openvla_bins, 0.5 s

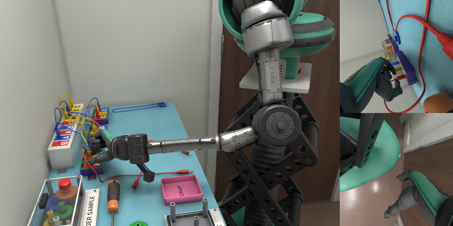R 481 298 1393, 66 75 8, -62 48 63, 96, tips 15 -12 123, 21 106 124, 4 106 125, -13 107 122, -28 104 102. L -242 131 841, -89 40 22, -2 44 -90, 8, tips 17 -31 106, 18 -64 108, 7 -44 73, -10 -40 65, -22 -40 57. Base. Camera 1319, -3 -91 -42

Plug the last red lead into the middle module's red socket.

128 128 128 128 128 128 255 128 128 128 128 128 128 128 128 128 128 128 128 128 128 128 151 100 109 79 188 114 21 128 128 128 128 129 128 127 128 129 128 128 128 128 129 130 128 128 128
